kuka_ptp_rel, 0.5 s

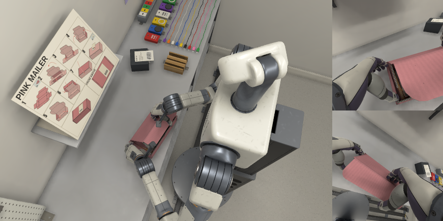R joints 4 9 -46 128 -9 -113 55, 325 -44 948, -29 6 -96, 93 -20 -29, 75, tips 15 2 124, 21 92 125, 4 92 125, -13 92 122, -27 93 108. L joints 1 40 -42 110 23 -40 49, 397 99 842, -10 -44 -89, -99 15 3, 89, tips 15 5 124, 21 -99 125, 4 -98 126, -13 -98 122, -28 -98 106. Torso joints 841. Base. Camera 164 412 2122, 13 -40 -91, -94 -33 1

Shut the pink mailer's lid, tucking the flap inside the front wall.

R: PTP_REL {A1 -3.74, A2 2.30, A3 -6.58, A4 -1.46, A5 -12.00, A6 7.51, A7 7.23}
R: GRIP(73.7)
R: SET_index({index_x -0.9, index_y -0.6, index_z -0.2})
L: GRIP(84.5)
L: SET_index({index_x -0.2, index_y 1.0, index_z 0.7})
